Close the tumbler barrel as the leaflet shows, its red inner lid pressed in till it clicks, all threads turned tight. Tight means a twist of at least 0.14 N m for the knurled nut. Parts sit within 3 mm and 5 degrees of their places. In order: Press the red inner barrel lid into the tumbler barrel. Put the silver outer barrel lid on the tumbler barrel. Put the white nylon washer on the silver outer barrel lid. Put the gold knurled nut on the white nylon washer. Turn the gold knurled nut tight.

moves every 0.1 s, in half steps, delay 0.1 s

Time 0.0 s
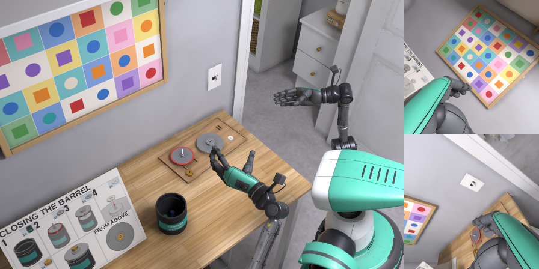C547 R588771556413501451456539581096t515488623i521606624m504606625r487607622l472604602e662844561 L531744465494504600599517505096t515512623i521394624m504394625r487393622l472396602e537810366

hold
E509510
E528533
E549558
E559569
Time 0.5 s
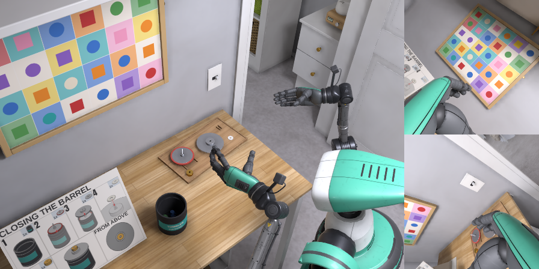C547 R588771555413501451456539581096t515488623i521606624m504606625r487607622l472604602e662844561 L531744465494504600598517505096t515512623i521394624m504394625r487393622l472396602e537810366

E549557
hold
hold
hold
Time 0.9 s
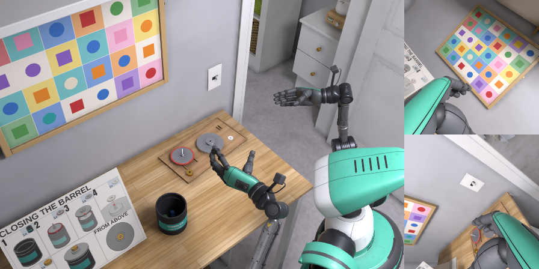C547 R588771556413501451456539581096t515488623i521606624m504606625r487607622l472604602e662844561 L531744465494504600598517505096t515512623i521394624m504394625r487393622l472396602e537810366

hold
hold
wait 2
B499496495
B496486482
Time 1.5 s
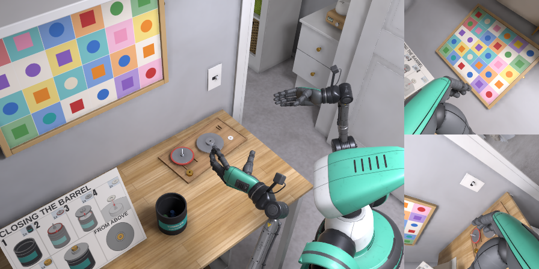C547 R588771556412501452456539581096t515488623i521606624m504606625r487607622l472604602e663844561 L531744466495504600599516504096t515512623i521394624m504394625r487393622l472396602e537810367

B493474466
B490464452
B487459444
B487458444
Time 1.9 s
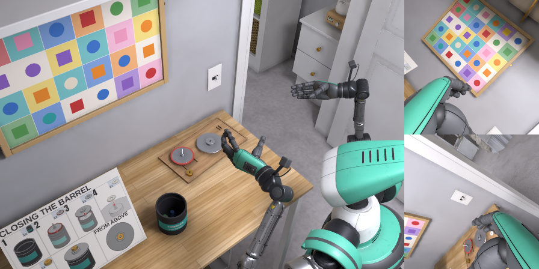C547 R615771573407501463467539586096t515488623i521606624m504606625r487607622l472604602e689844568 L547744491508504600598517492096t515512623i521394624m504394625r487393622l472396602e540810391

B489463450
B492472462
B495484478
hold
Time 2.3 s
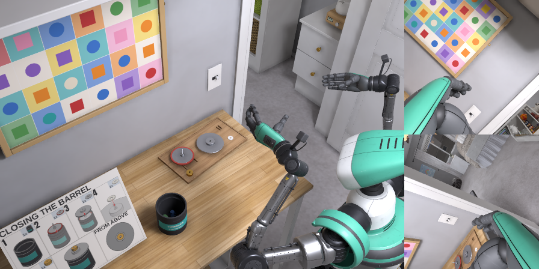C547 R641771584403501474476539589096t515488623i521606624m504606625r487607622l472604602e713844571 L564744511519504598597517481096t515512623i521394624m504394625r487393622l472396602e545810412

hold
hold
hold
L506498504
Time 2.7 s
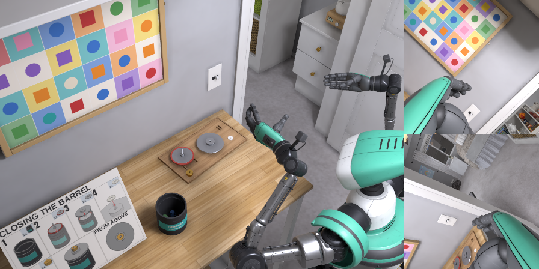C547 R640771584403501474477539589096t515488623i521606624m504606625r487607622l472604602e714844571 L563744510519504598597517481096t515512623i521394624m504394625r487393622l472396602e545810412

hold
hold
hold
hold
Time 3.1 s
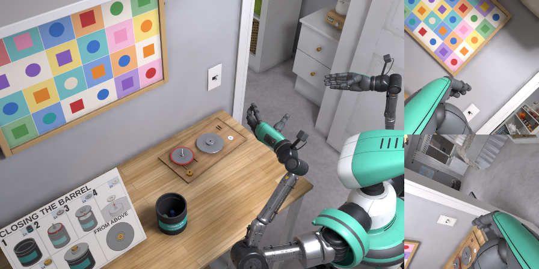C547 R640771584403501474477539589096t515488623i521606624m504606625r487607622l472604602e713844571 L563744510519504598597517481096t515512623i521394624m504394625r487393622l472396602e545810412

Li501500500r500511501l500502501
Li502500500m501500500r500542494l502524507
Li502500500m502500500r502563467l506554496
Lr503550448l507561468
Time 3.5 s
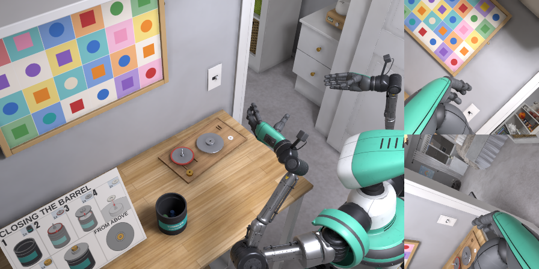C547 R640771584403501474477539589096t515488623i521606624m504606625r487607622l472604602e713844571 L563744510519504598597517481096t515512623i523395624m505394625r488438613l474424609e545810412

Ll505538455
Ll501511465
Ll500500486
Li500502501r500500495l500499494
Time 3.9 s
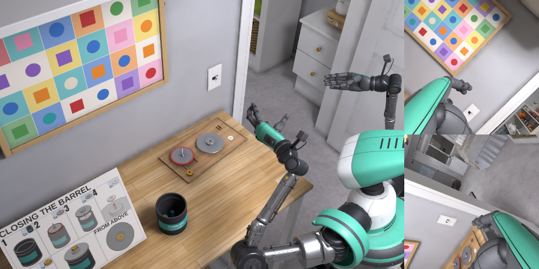C547 R640771584403501474477539589096t515488623i521606624m504606625r487607622l472604602e713844571 L563744510519504598597517481096t515512623i523394624m506394625r490460571l478462563e545810412

L489506505497500503500t500494501i500509501m500506500
L475518512492502506500t500489501i500514501m500512500
L454534524485504511500t500489501i501512500m500512500
L435546532481506516500t500488500i501510500m500512500
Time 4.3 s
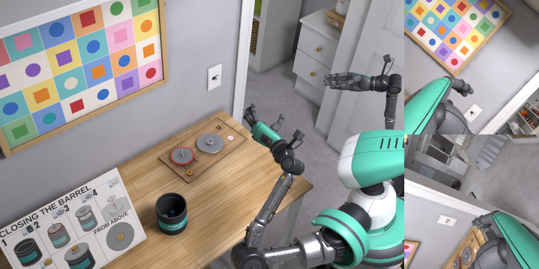C547 R640771584403501474477539589096t515488623i521606624m504606625r487607622l472604602e713844571 L558748513520510597596520478081t515502624i523408626m506404625r490460566l479461560e545812410

L428552535476508520500t500487500i500511500m500512500
L428550535473508523500t500487500i500511500m500512500
L434546535473506523500t500487500i500511500m500512500
L438544533473506523500t500489500i500512500m500512500
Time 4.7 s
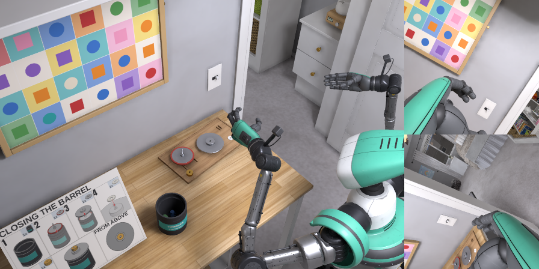C547 R640771584403501474477539589096t515488623i521606624m504606625r487607622l472604602e713844571 L544760520522531592590530468052t515487624i524421626m506419625r490460566l479461560e545815410

L440542532472506524500t500490500i500506500m500511500
L442540531472508524500t500492500i500506500m500505500
L444540530471508524500t500498500m500504500e495492527
L445540530473506523500t500501500i500501500m500501500
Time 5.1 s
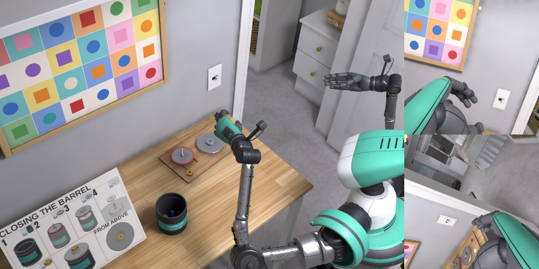C547 R640771584403501474477539589096t515488623i521606624m504606625r487607622l472604602e713844571 L529771527519556581581538455032t515477624i524431626m506430625r490460566l479461560e544815416

L445538530473506523500t501492498i499505498m500506498r500499499l500499499
L446540531471506522500t500498500i500500499m501501500r500499500
L446538531472506524500t500494499i500503499m500503499r500500499
L448538531473508523500t499503501i500498501m500498501r500500501l501500501
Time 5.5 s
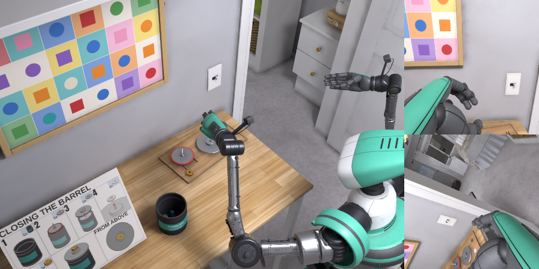C547 R640771584403501474477539589096t515488623i521606624m504606625r487607622l472604602e713844571 L519779533513572568573540444026t515474624i524432624m506432625r490460566l478460559e543813424

L447540529473508523500
L446542531473506523500i500498501
L444544532473506523500t500501500
L445546534471506524500r500500499
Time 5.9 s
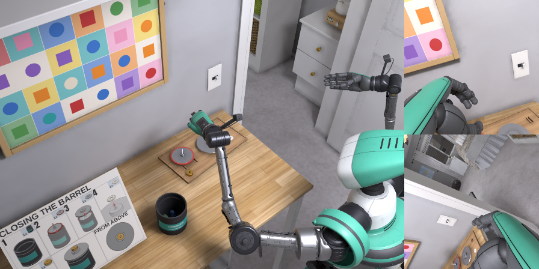C547 R640771584403501474477539589096t515488623i521606624m504606625r487607622l472604602e713844571 L507789539504585552563538432030t515476624i523431626m506431625r490460567l479461560e543810434

L445552534472506526500
L443556535474508525500
L443564533473508523500
L443574533473506523500
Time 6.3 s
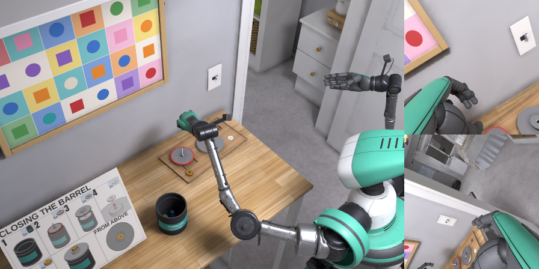C547 R640771584403501474477539589096t515488623i521606624m504606625r487607622l472604602e713844571 L495801545491594533552533421030t515476624i524431626m506431625r490460566l479461560e545808445

L448584531479504521500
L457588526485504516500e507514525
L470580516492502510500
L484562508
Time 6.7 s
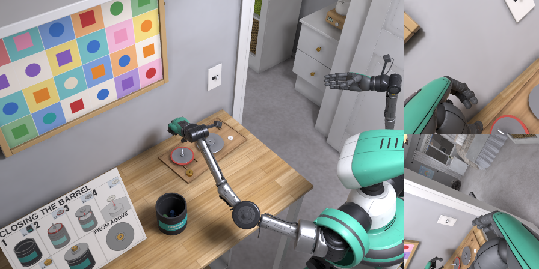C547 R640771584403501474477539589096t515488623i521606624m504606625r487607622l472604602e713844571 L485819550481596522546528416030t515476624i524431626m506431625r490460566l479461560e547810452

L495536503
L500514500
hold
L500500500
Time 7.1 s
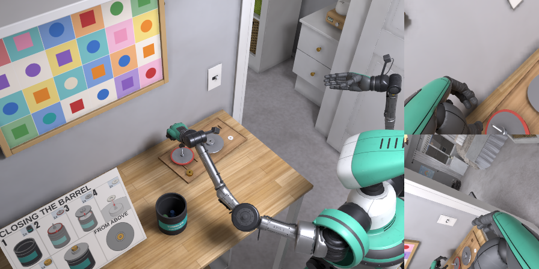C547 R640771584403501474477539589096t515488623i521606624m504606625r487607622l472604602e713844571 L485824550480596522546529416030t515476624i524431626m506431625r490460566l479461560e546812451

hold
hold
L505504497497500497500
L512514497491500491500
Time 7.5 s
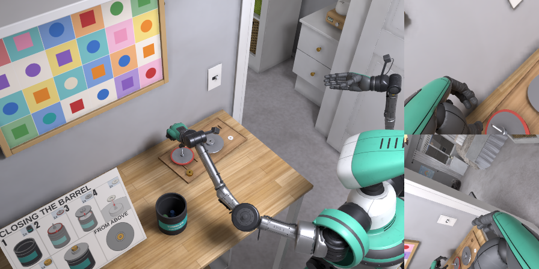C547 R640771584403501474477539589096t515488623i521606624m504606625r487607622l472604602e713844571 L485825550481596521546528416030t515476624i524431626m506431625r490460566l479461560e546812452

L514526498486500484500
L513536499482502480500
L508542498484502483500
L504548500489500490500
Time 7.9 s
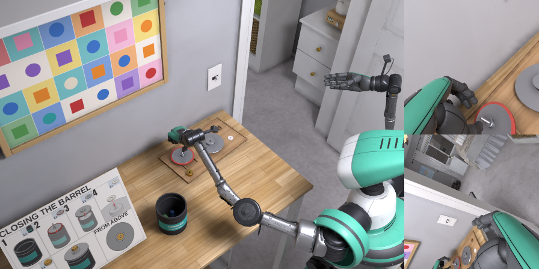C547 R640771584403501474477539589096t515488623i521606624m504606625r487607622l472604602e713844571 L488833549494599509548511413030t515476624i524431626m506431625r490460566l479461560e549811457

L500546500495500494500
L499534498
L500518500500500500500
L500508500
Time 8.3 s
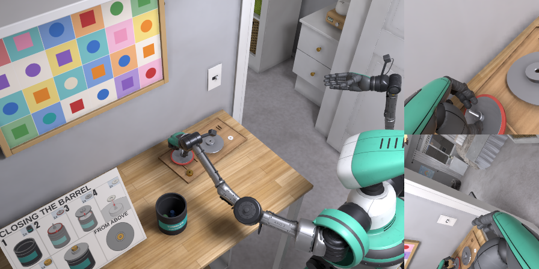C547 R640771584403501474477539589096t515488623i521606624m504606625r487607622l472604602e713844571 L488839549496600508548509413030t515476624i524431626m506431625r490460566l479461560e549814458

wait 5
L502498499
hold
L500498500
L500498500
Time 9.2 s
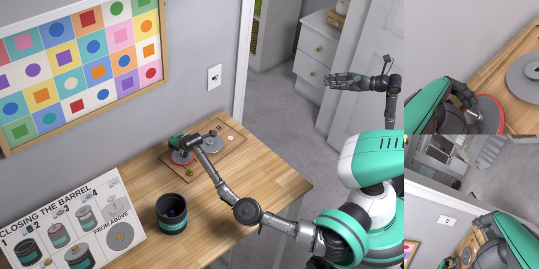C547 R640771584403501474477539589096t515488623i521606624m504606625r487607622l472604602e713844571 L488840549496600508548509413030t515476624i524431626m506431625r490460566l479461560e549814458

hold
hold
L502504499
L502508499
L500510500
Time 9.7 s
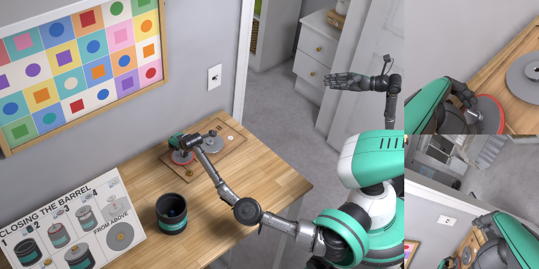C547 R640771584403501474477539589096t515488623i521606624m504606625r487607622l472604602e713844571 L488840549496600508548509413030t515476624i524431626m506431625r490460566l479461560e549814458

L500510500
L500510500
L500498500
L500498500
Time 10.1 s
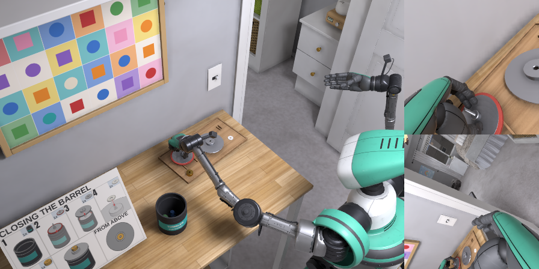C547 R640771584403501474477539589096t515488623i521606624m504606625r487607622l472604602e713844571 L488841549496600508548509413029t515475624i524431626m506431625r490460566l479461560e549815458

hold
hold
hold
hold
Lt500497500i500505500m500504500
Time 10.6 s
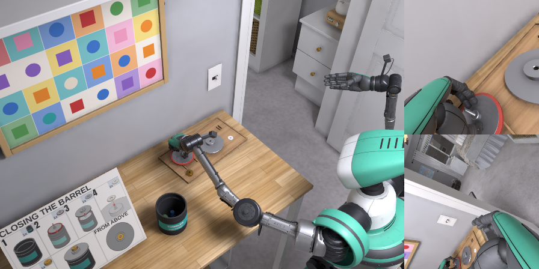C547 R640771584403501474477539589096t515488623i521606624m504606625r487607622l472604602e713844571 L488841549496600508548509413029t515476624i524431626m506431625r490460566l479461560e549815458

Lt500495500i500506500m500505500
Li500506500m500505500
Lt500496500i500506500m500505500
Lt500496500i500506500m500505500
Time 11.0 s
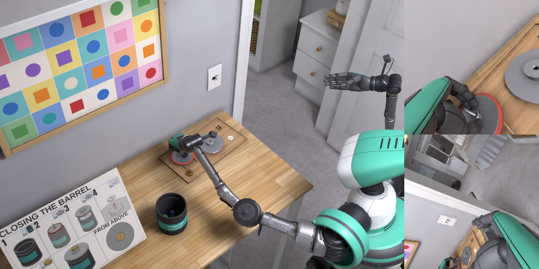C547 R640771584403501474477539589096t515488623i521606624m504606625r487607622l472604602e713844571 L488841549496600508548509413019t515471624i524438626m506437625r490460566l479461560e549815458

Lt500499500i500506500m500505500
Lt500502500i500506500m500505500
Li500506500m500505500
Lt500497499i500502499m500501499
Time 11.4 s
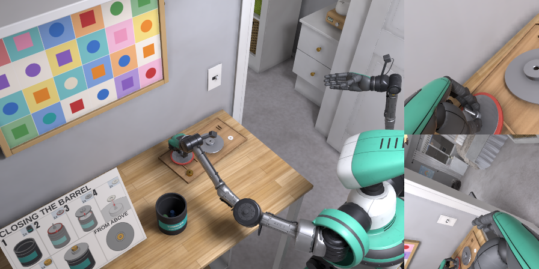C547 R640771584403501474477539589096t515488623i521606624m504606625r487607622l472604602e713844571 L488841549496600508548509413013t515472624i524445626m506442626r490460566l479461560e549815458

L500502500t501491498i499503498m500502498r500500499l500500498
Lt501487497i499504497m500503497r500500497
L500502500t501491498i499504498m500503498l500500497
Lt500493499m500503499r500500497
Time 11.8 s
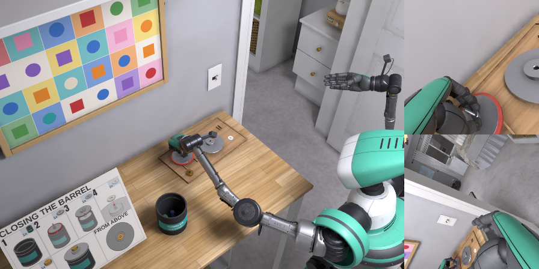C547 R640771584403501474477539589096t515488623i521606624m504606625r487607622l472604602e713844571 L488841549496600508548509413010t515469624i524445625m506442624r490460564l479460558e549815458

L500502500r500500497l501500498
Lt501492498r500500497l501500498
L500504500t501491497m500504498r500500497l500500498
Lt501490497i499505498m500505498r500500497l500500498
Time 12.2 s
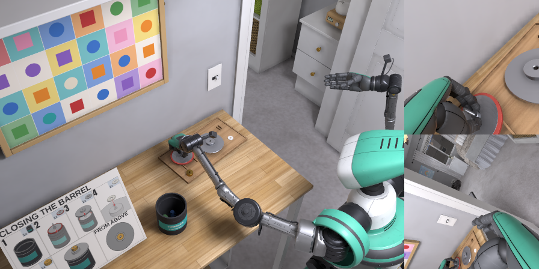C547 R640771584403501474477539589096t515488623i521606624m504606625r487607622l472604602e713844571 L488841549496600508548509413010t515469624i524445625m506442625r491460560l479460555e549815458

Ll500500498
Lr499499498l500499498
Ll500499498
Lr500499498
L501496502
L501476502r500499499l500499499
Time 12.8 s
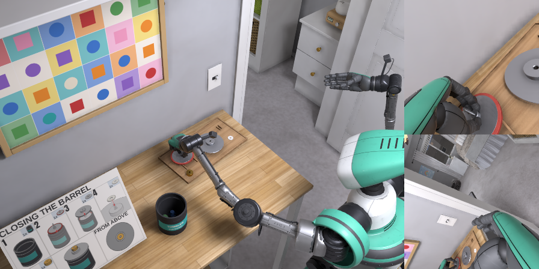C547 R640771584403501474477539589096t515488623i521606624m504606625r487607622l472604602e713844571 L488841549496600508548509413009t515468624i524445625m507443625r490459557l479459552e549815458

L501450497501500502500
L501422484505498506500
L499412465509496511500r499498499
L492416440517494518500
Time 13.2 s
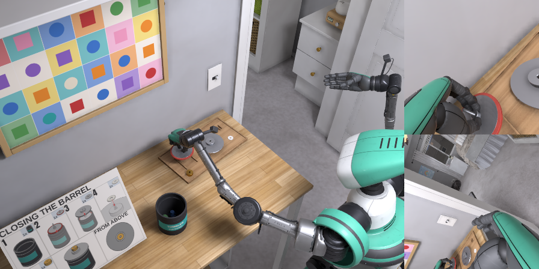C547 R640771584403501474476539589096t515488623i521606624m504606625r487607622l472604602e713844571 L488827547491599511549514414009t515468624i524445625m507443625r490458556l478458551e547811454

L487434420519494522500
L481448407517494523500
L478456404514492520500e491510394
L479464402508492512500e497500407
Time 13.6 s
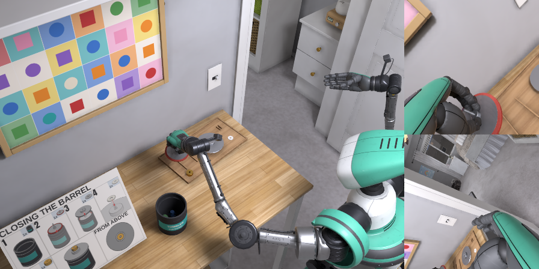C547 R640771584403501474476539589096t515488623i521606624m504606625r487607622l472604602e713844571 L483815529474594522549533419009t515468624i524445625m507443625r489457556l478458551e543815431

L483472400503492505500
L488480398497494499500
L496486396493494494500
L502492394489494485500
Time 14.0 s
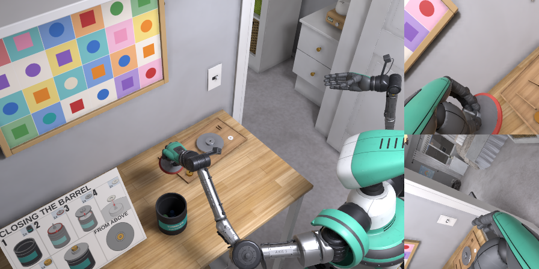C547 R640771584403501474476539589096t515488623i521606624m504606625r487607622l472604602e713844571 L481811505473594519554531422009t515468624i524445625m507443625r489457556l478458551e544814415

L506496394485496476500
L507498396482496471500
L506502398485498472500
L505508401490498478500
